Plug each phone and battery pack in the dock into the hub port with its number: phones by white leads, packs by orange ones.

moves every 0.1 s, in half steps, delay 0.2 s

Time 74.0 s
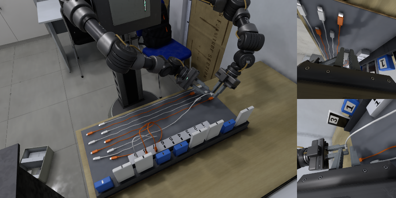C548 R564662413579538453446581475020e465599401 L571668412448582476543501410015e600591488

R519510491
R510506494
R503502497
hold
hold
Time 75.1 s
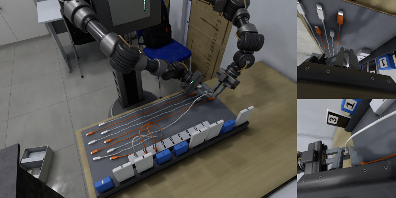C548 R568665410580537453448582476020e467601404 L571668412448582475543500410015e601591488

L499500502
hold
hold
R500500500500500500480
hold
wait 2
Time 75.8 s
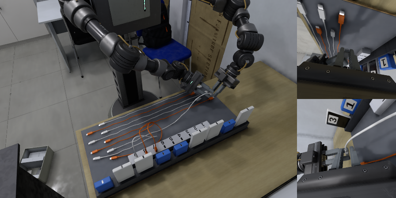C548 R568665410580537453448582476020e467601404 L571668413448582475543500410015e601591489

hold
hold
L500500500500500500510
hold
hold
hold
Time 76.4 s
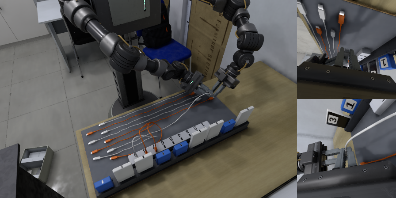C548 R568665410580537453448582476008e467601404 L571668413448582475543500410018e601591489

L502494501
L513478506
R496498499497500503500 L520464511501500498500
R491492494493500512500 L519466513505500491500
R481488485488500522500 L511478513509500484500
R461486469485500531500 L501488511511500480500
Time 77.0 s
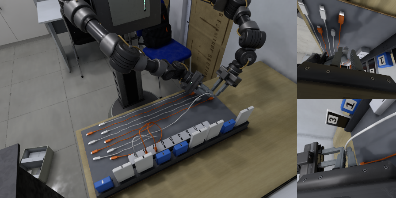C548 R568665410580538453447581475008e467601404 L573665413448582475543500410025e602589490

R435488456484500535500 L493496512511500480500
R416488444482500537500e445488450 L486502513510500480500
R405494437482500535500 L484508514510500480500
R400496432483500533500 L479514515510500480500
R399500429485500531500 L475520516510500478500
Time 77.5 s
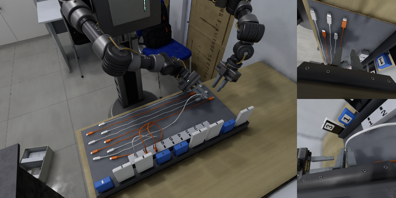C548 R557662402569550448430563466008e459599396 L573662417462591482544500410025e602584489

R398504423486500529500 L471528515510500478500
R401508422485502531500 L469530515511500480500
R406512419485502531500e448492471 L469534515511500480500
R411514416485502531500e457482476 L471536515510500480500
R419518408483500531500e461476477 L474540514510500480500e471506461
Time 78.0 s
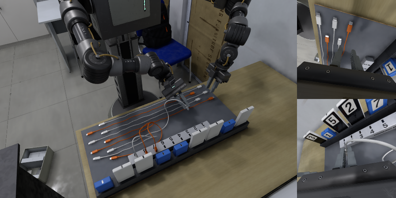C548 R532662385555560441416537460008e442599386 L567667420478597490544500410025e599584484

R428522404483500533500e472476482 L477542510510500480500e467498454
R446528399485500531500 L480542507510500480500e463500451
R469530401486502527500 L484542506509500484500e466508458
R491528419 L490540506
R506522446497500505500 L495532505503500497500
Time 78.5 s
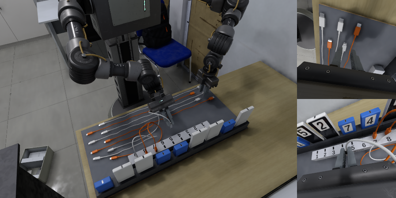C548 R513666362538564433410508457008e433593381 L561677423496600498544500410025e592586473

R510510472 L499518504
R505502491
hold
hold
hold
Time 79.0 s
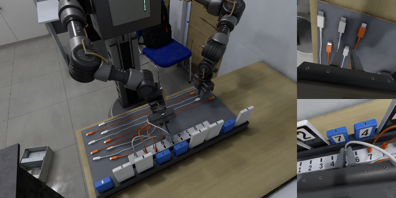C548 R513671350533564431410500457008e435592381 L560683424500600501544501410025e589589470

R488502493 L500510500
R474506483 L500520500
R468510479502500501500 L500526500500502500500
R476512483 L501522498
R488512493 L501516498
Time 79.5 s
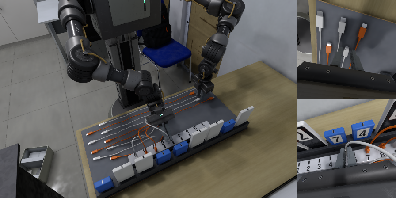C548 R510671348533564431410500457008e433591381 L560685424500600501544501410025e588590470

R496510499 L500510500500500500475
R500510500
R500510500
R500516500
R499522502
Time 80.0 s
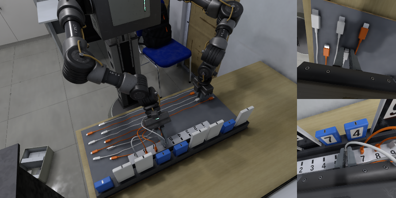C548 R507674346533565431410500457008e430592380 L560689424500600501543501410015e587592470

R500530500
R500534500
R501530498
hold
hold
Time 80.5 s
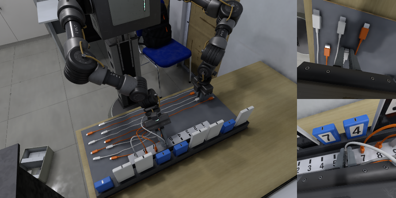C548 R507677346533563430410500457008e431594381 L559689424500600500543500410015e587592470

hold
hold
hold
L504504493
hold
L504504493
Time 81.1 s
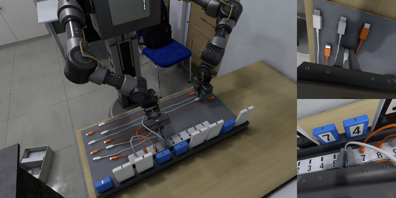C548 R507677346533563430410500457008e431594381 L559689424500600500543500410015e587592470

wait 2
R501526498
R500514500
R500504500503498503512
R500500500
hold
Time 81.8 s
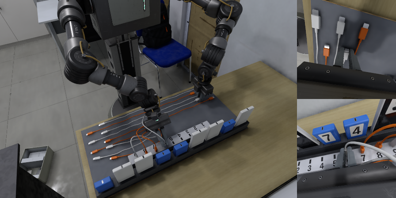C548 R507677346533563430410500457008e431594381 L560689424500600500543500410015e587592470

R500500500502500501500
R499496504
R491484516
R486470536502500499500
R489456563508502494500
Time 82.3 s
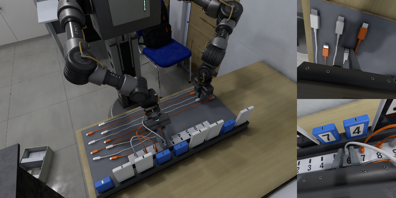C548 R507677346533565431410500457020e431594380 L560689423500600501543501410015e587592470

R498448586516504488500e485498496
R512450601523506483500e503504503
R526458604525506484500
R538466607523506485500
R545472609521504485500e569500522
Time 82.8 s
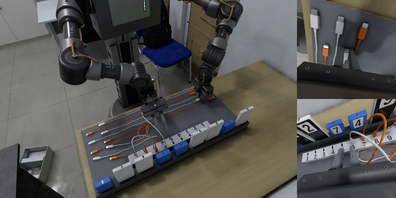C548 R506666363537568437409511459020e427592379 L560689423500600501543501410015e587592470

R549474610521504485500e586468525
R552478609521504485500e598438528
R554480608520506487500e604430536
R556484606522506487500e600430543 L500498500499500502500
R559488603523506485500e587450548 L498476501498500506500
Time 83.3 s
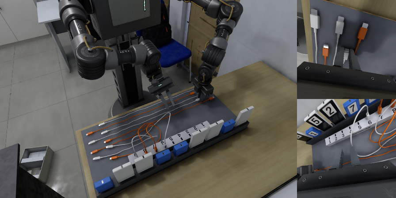C548 R517659389544573448411530466020e443588384 L560689423500600501543501410015e587592470

R562494601525504484500e564482546 L494454500499498512500
R565500598526504482500e546512535 L490446499498496522500
R563508589528506481500e527536524 L485454502499494533500
R554518560528506481500e498556508 L483462502498492539500
R539522533526504482500e473558491 L481466501497492541500
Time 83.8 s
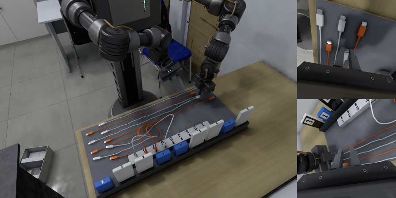C548 R532657414552575460415547477020e463580395 L559682423492600500544503410015e591589473

R521516508 L479470501497492541500
R506504500506502493500 L475470500497494541500
R499500498501500498500 L475474502497494541500
L477478502497492541500
R500500500 L477482500497492541500
